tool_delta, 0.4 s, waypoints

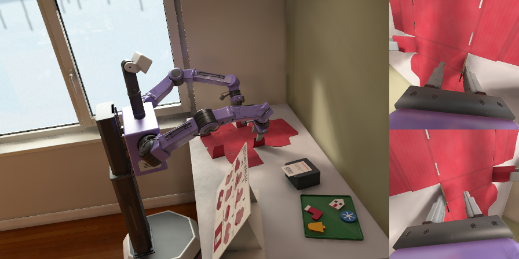R 209 946 1545, -12 88 46, -23 -47 85, 45. L 148 946 1777, 12 88 -46, -23 47 85, 45. Base. Camera 1825, -7 49 87, 99 13 0

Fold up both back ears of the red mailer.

R500537529492500500499 L501462529508500500499 B500500500
